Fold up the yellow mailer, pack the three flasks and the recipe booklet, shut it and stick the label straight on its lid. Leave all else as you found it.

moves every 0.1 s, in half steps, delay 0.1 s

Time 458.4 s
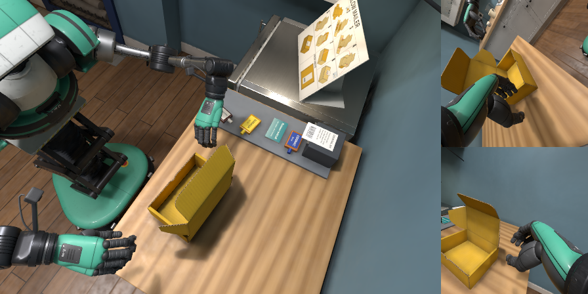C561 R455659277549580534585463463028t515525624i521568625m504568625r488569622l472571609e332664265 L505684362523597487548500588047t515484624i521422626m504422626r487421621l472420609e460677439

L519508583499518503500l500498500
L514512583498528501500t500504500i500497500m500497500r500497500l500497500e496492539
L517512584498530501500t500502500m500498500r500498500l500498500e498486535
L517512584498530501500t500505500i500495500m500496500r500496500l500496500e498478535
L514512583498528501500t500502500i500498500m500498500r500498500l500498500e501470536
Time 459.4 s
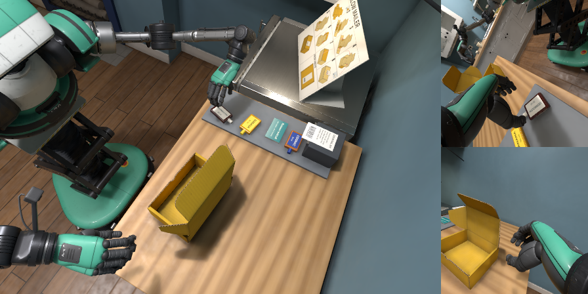C561 R455659277549580533585463463028t515525624i521568625m504568625r488569622l472571609e332664265 L514688404513597479577504564064t515493624i521413626m504413626r487413621l472411609e458668457

hold
hold
hold
L501534497500490500500
L500566496500482500500
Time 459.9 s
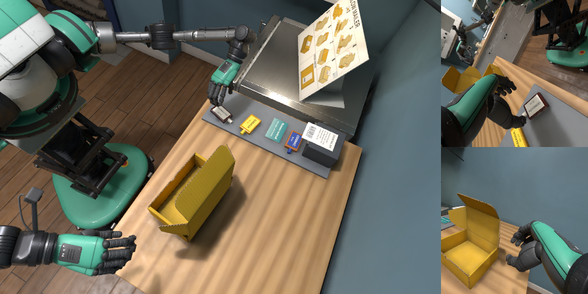C561 R455659277549580534585463463028t515525624i521568625m504568625r488569622l472571609e332664265 L514688404513597479577503564065t515493624i521413626m504413626r487413621l472411609e458668457

L501576497
L502566499499496498500
L500550500
L498534501
L500526500
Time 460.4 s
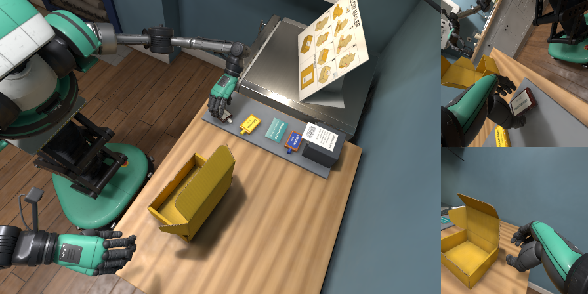C561 R455659277549580534585463463028t515525624i521568625m504568625r488569622l472571609e332664265 L515706404515597481571503570065t515493624i521413626m504413626r487413621l472411609e455676462

L500524500t500497500i500502500m500503500r500503500l500501500
L500514500t500491500i500508500m500508500r500509500l500507500
Lt500488500i500511500m500512500r500512500l500510500
L500502500t501488500i500511500m500512500r500512500l500510500
Lt501489500i500507500m500498500r500505500l500509500
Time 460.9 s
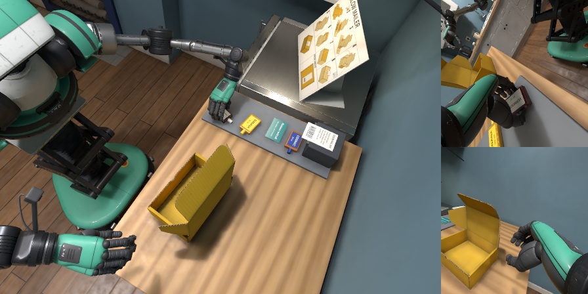C561 R455659277549580534585463463028t515525624i521568625m504568625r488569622l472571609e332664265 L515710404515597481571503570053t514488624i521420626m504420626r487420621l473418610e454677462

Lt501498500i500501500m500501499r500504500l500505500
Lt501491499i500504499m500503499
Lt502484498i499507499m500506499
L500498500t502482497i499509498r501501500
L498484501t502481497i499510499m500506499r501502500l500501500
L498462501t501481497m500507499r500504500l500502500
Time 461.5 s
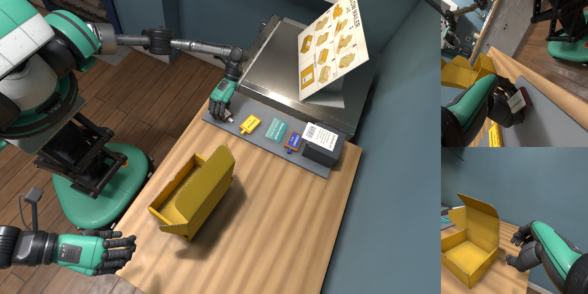C561 R455659277549580534585463463028t515525624i521568625m504568625r488569622l472571609e332664265 L515710404515597481571503570047t515486624i521423625m504423626r487426621l473426610e455677462

L498428501i500511498
L496406497500498500500t500482497r500502500e513464491
L492402481500492500500m501507498e511462492
L487416462501486502500
L478450433501476502500
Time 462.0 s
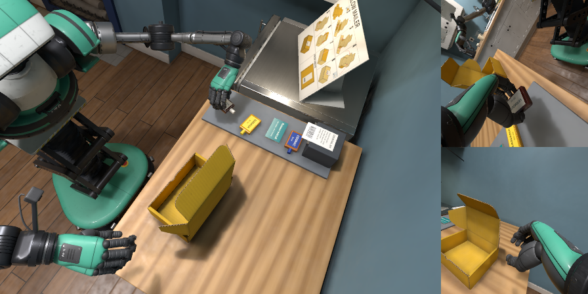C561 R455659277549580534585463463028t515525624i521568625m504568625r488569622l472571609e332664265 L514691402516597481569503572047t515485624i521423625m504423626r487428622l473428610e457670460

L472480408500466500500
L467494400500464500500
L465496399498468501500
L460498399497478499500
L458500403499488498500e509504466
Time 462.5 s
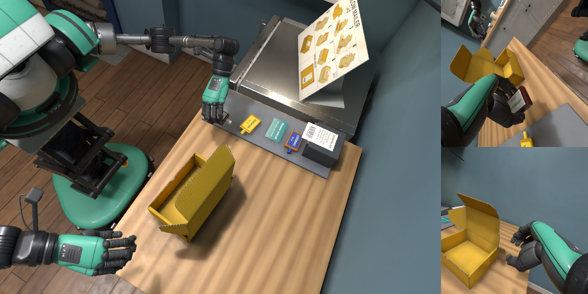C561 R455659277549580534585463463028t515525624i521568625m504568625r488569622l472571609e332664265 L507684379519597486547503588047t515485624i521424625m504423626r488428622l473428610e458672456

L454500404500498500500t499482497e511500456
L450502406498510501500e509502445
L447502408497518499500
L448504410499520498500
L464506406500518500500
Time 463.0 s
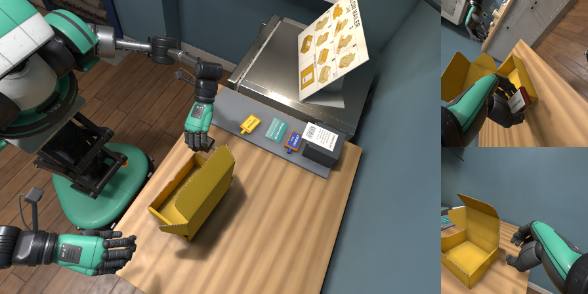C561 R455659277549580533585463463028t515525624i521568625m504568625r488569622l472571609e332664265 L494685353519597485549503587047t514485624i521424625m504423626r488428622l473428610e460673443

L482508401500516500500
L507510401
L525512410
L521508446
L509502482
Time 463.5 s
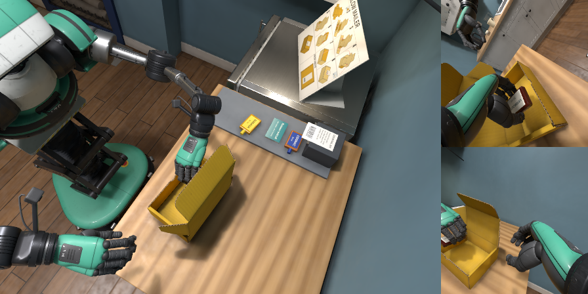C561 R455659277549580534585463463028t515525624i521568625m504568625r488569622l472571609e332664265 L491688327517597484558503582047t514485624i521424625m504423626r488428622l473428610e460669419

hold
hold
hold
hold
L502498499
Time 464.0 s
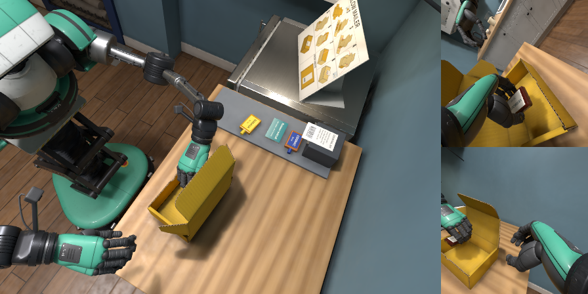C561 R455659277549580534585463463028t515525624i521568625m504568625r488569622l472571609e332664265 L493688325518597484558503582047t514485624i521424625m504423626r488428622l473428610e459668416

hold
hold
hold
L500532500
L500564500
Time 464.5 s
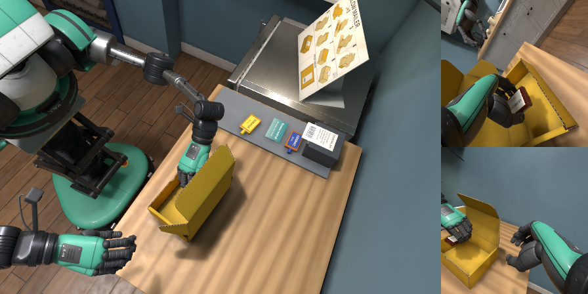C561 R455659277549580534585463463028t515525624i521568625m504568625r488569622l472571609e332664265 L493688324518597483558503582047t514485624i521424625m504423626r488428622l473428610e459668416

L501580502
L501574502e496532514
L500562500e497524511
L500546500
L500536500
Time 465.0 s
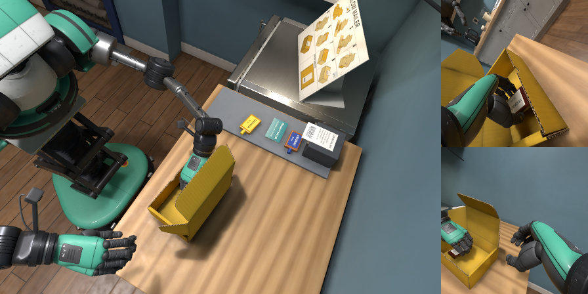C561 R455659277549580534585463463028t515525624i521568625m504568625r488569622l472571609e332664265 L493708325518597484558503582047t514485624i521424625m504423626r488428622l473428610e458676419

L500528500t499486498i500507499m500505499
L498516501t500495500i500502500m500502500r500501500
Lt500501500i500499500m500499500r500499500l500499500
Lt500501500i500499500m500498500r500498500l500498500
Lt500501500i500498500m500498500r500497500l500497500
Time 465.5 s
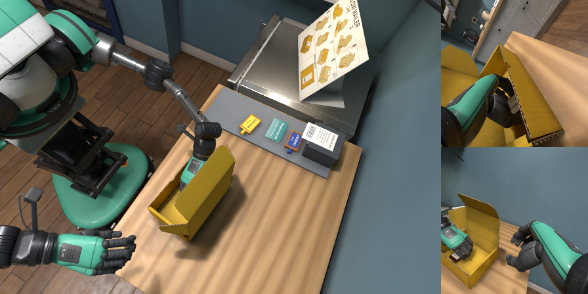C561 R455659277549580534585463463028t515525624i521568625m504568625r488569622l472571609e332664265 L493712325519597483558503582050t514487625i521423625m504422626r487428621l473428610e457679419

Lt500502500i500498500m500497500r500496501l500497500
Lt500505500i500494500m500494500r500491501l500493500
Lt500505500i500494500m500494500r501489501l500490500
Lt501505500m500496499r500489500l500491500
Lt501504500r500495499
L501496502t502503500l500497500
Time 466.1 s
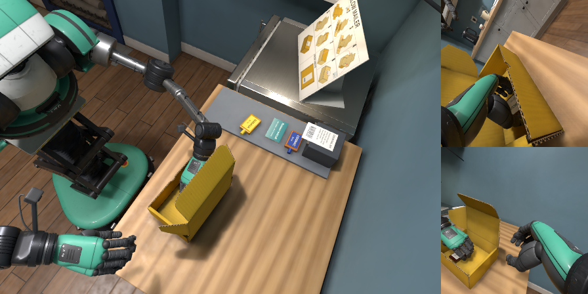C561 R455659277549580534585463463028t515525624i521568625m504568625r488569622l472571609e332664265 L493713325518597484558503582060t514491624i521416625m504415626r488415622l473416610e457679419

L501474502t502503500
L500448500t501500500
L495424503t500498500
L490414507
L492414523
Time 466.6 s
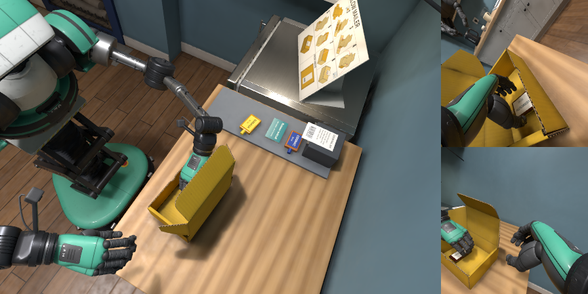C561 R455659277549580534585463463028t515525624i521568625m504568625r488569622l472571609e332664265 L493703325518597484558503582063t516493624i521415625m504415625r488414621l472413610e458675419

L493424542
L502446567500496500500e512488557
L513468584500492500500e510498574
L525484591501484502500
L536490590499480503500
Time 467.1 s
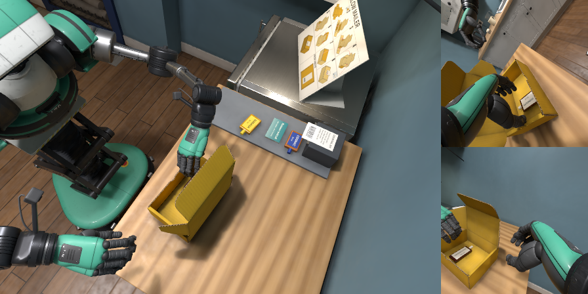C561 R455659277549580534585463463028t515525624i521568625m504568625r488569622l472571609e332664265 L493686338519597484555503583062t516492624i521415625m504415625r488414621l472413610e461671430

L541494587500476500500
L543494586500476500500
L543492586501476502500
L545494580501474502500i500499500l500499500
L548500561500464500500
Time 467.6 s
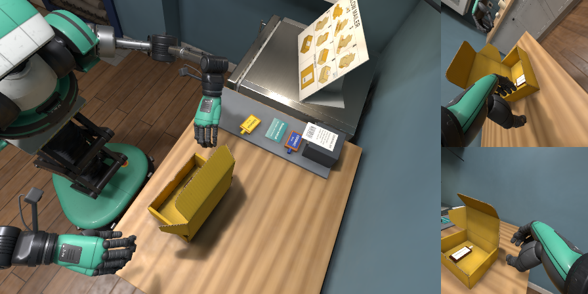C561 R455659277549580534585463463028t515525624i521568625m504568625r488569622l472571609e332664265 L504683362522597488536504593062t516492624i521415625m504415625r488414621l472413610e460672449

L551506541500452500500e492492536
L553506531500448500500l500499499
L554506530500448500500t499501500i500499500m500499500r500499500
L554510530500448500500l500498499
L554508530500448500500
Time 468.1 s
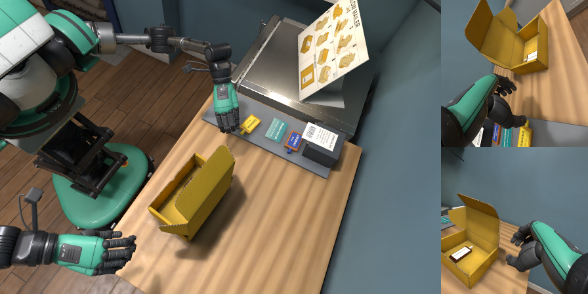C561 R455659277549580534585463463028t515525624i521568625m504568625r488569622l472571609e332664265 L518685375524597498494504600062t515492624i521415625m504415625r488414621l473413610e458671458

L554508530500448500500m500499500
L554508530502446499500
L554508530502446499500l499496499
L554506530500448500500t500501500i500499500m500499500r500499500
L554508530500448500500l499497499
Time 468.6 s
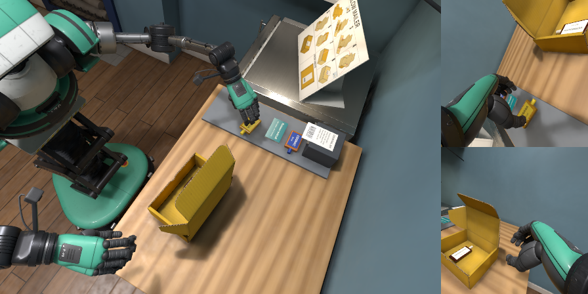C561 R455659277549580534585463463028t515525624i521568625m504568625r488569622l472571609e332664265 L533687384522597510447503585064t515493625i521414625m504414625r488413621l473413610e458670457

L551508527501452497500
L532504517501470497500
hold
hold
hold
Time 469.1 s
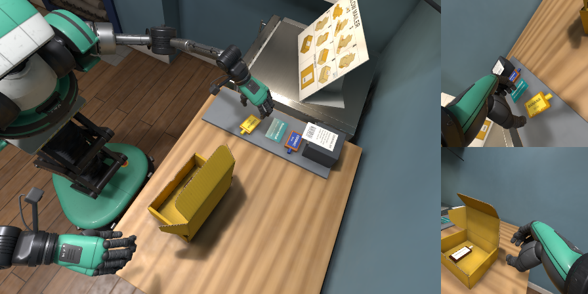C561 R455659277549580534585463463028t515525624i521568625m504568625r488569622l472571609e332664265 L543689390518597516423504563065t515493625i521413625m504413625r488412621l472410609e459669454

L500500500
hold
L499518498
L498550496
L500570496
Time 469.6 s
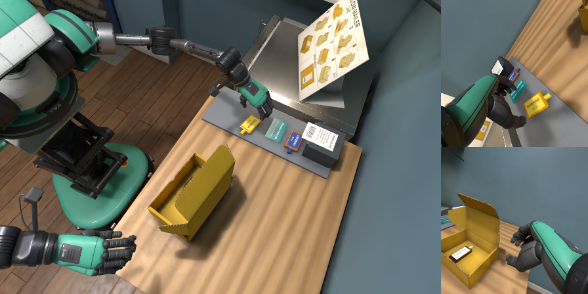C561 R455659277549580534585463463028t515525624i521568625m504568625r488569622l472571609e332664265 L543692390519597517423504564065t515493625i521413625m504413625r488412621l472410609e459670454

L501572497e494520510
L499560498
L499542498500498500500
L500528500
L500526500500500500500
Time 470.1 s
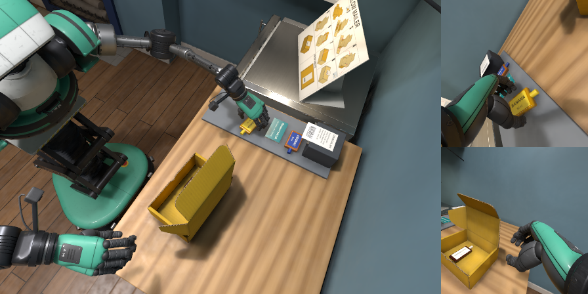C561 R455659277549580534585463463028t515525624i521568625m504568625r488569622l472571609e332664265 L543707389518597517422504563065t515493625i521413625m504413625r488412621l472410609e457675456

L500518500t500495500i500506500m500506500r500506500l500507500
L500508500500502500500t500489500i500511500m500511500r500512500l500512500
Lt500488500i500512500m500512500r500512500l500512500
L500504500500500500500t501489500i500511500m500512500r500511500l500510500
Lt501502500i500502500m500498500r500505500
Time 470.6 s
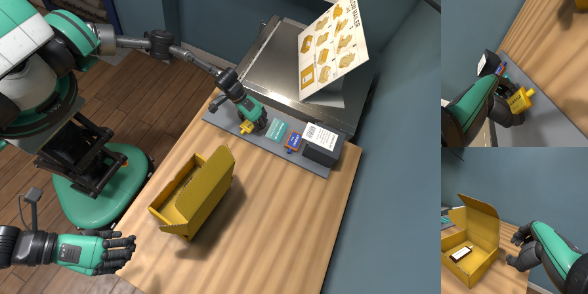C561 R455659277549580534585463463028t515525624i521568625m504568625r488569622l472571609e332664265 L542710389518597517423504564049t514488625i521423626m504423625r488424621l472423609e457676456

Lt502494499i500502499m500500499l500502500
Lt502487498i499504499m500501499
Lt503481498i499507499m500504499
L501492502
L500474500t502481497i500510498m500506499r500502500l500502500
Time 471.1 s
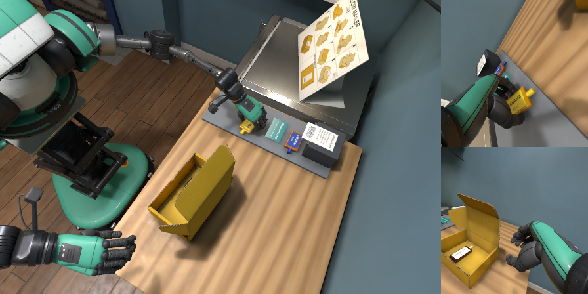C561 R455659277549580534585463463028t515525624i521568625m504568625r488569622l472571609e332664265 L542710389518597517423503564047t514486624i521424625m504423625r487426621l473426609e457676456

L500442500t500482497i500512498m500507499l500503500
L498410501
L486398496500508500500r500502500
L473408487500522500500
L461436478500538500500
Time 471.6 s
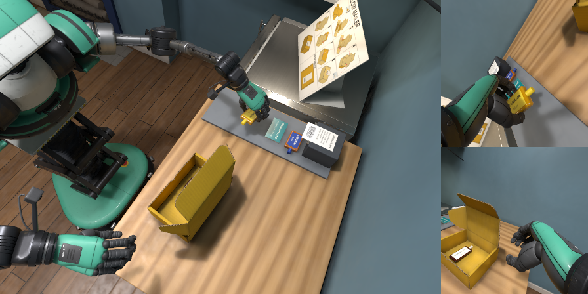C561 R455659277549580534585463463028t515525624i521568625m504568625r488569622l472571609e332664265 L541691388519597516426504567047t515486624i521424625m504423625r487428621l473429609e459671454

L449468473500552500500
L443490469500558500500
L440498468500560500500e496502514
L439498466500562500500
L439498466498562501500
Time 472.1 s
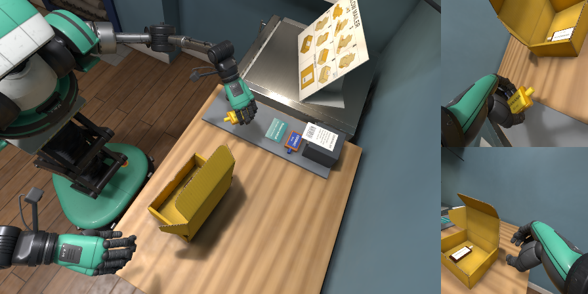C561 R455659277549580534585463463028t515525624i521568625m504568625r488569622l472571609e332664265 L527685380525597505467503594047t515486624i521424625m504424625r487428622l473429609e458670458

L439500462499560503500
L437500458501560502500t499482497
L434500449500560500500
L430500435500558500500
L430500424501548502500
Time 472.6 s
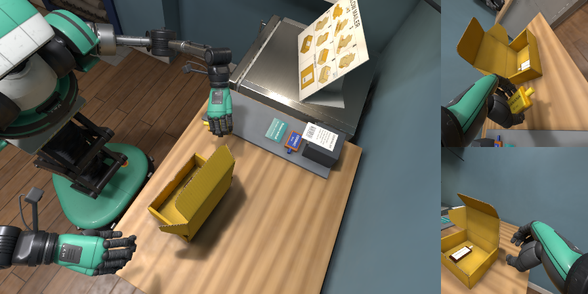C561 R455659277549580534585463463028t515525624i521568625m504568625r488569622l472571609e332664265 L510684368524597491522503597047t514486624i521424625m504424625r487428622l473429609e459672453

L435502415501536502500
L441502409500528500500e508496439
L442502408500522500500
L444502407498518501500
L445502405498516501500
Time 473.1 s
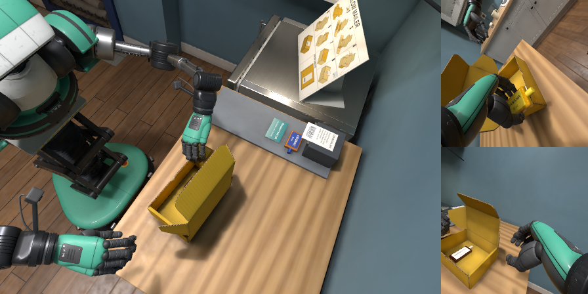C561 R455659277549580534585463463028t515525624i521568625m504568625r488569622l472571609e332664265 L493685343520597485550503586047t514486624i521424625m504424625r487428622l473429609e461672437

L455504402500514500500
L471506398500508500500
L485510395500504500500
L495510392
L498508415
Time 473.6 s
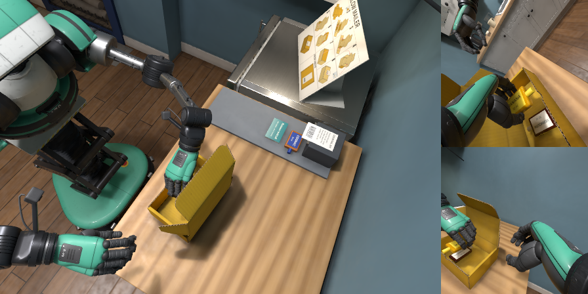C561 R455659277549580533585463463028t515525624i521568625m504568625r488569622l472571609e332664265 L484687315517597484558503581047t514486624i521424625m504424625r487428622l473429609e458668413

L499504460
hold
L502498504
hold
hold
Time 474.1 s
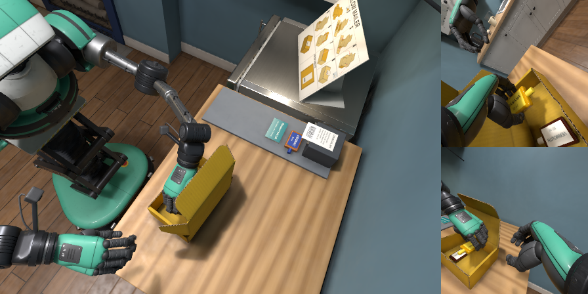C561 R455659277549580533585463463028t515525624i521568625m504568625r488569622l472571609e332664265 L484688307518597484558503582047t514486624i521424625m504424625r487428622l473429609e454664402

L502532499
L503564501e500530513
L503578501
L503574501
L502562499
